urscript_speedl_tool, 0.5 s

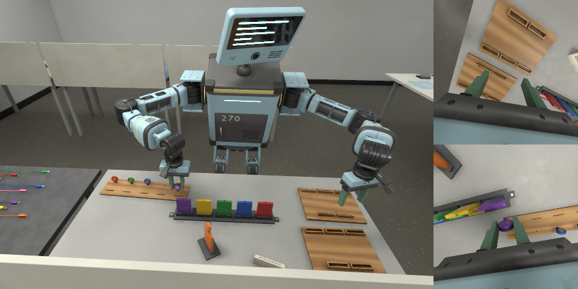R -158 675 708, 0 100 0, -100 0 6, 31. L 486 620 584, 0 100 0, -98 0 -22, 70. Base. Camera 816, 0 55 83, 100 -1 0

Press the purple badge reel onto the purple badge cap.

speedl(in_tool([0.059, -0.046, -0.015, 0.00, -0.01, -0.01]), a=5) # right
rq_move(204) # right
speedl(in_tool([0.000, 0.000, 0.000, 0.00, 0.00, 0.00]), a=5) # left
rq_move(92) # left
set_base([0.000, 0.000, 0.000])
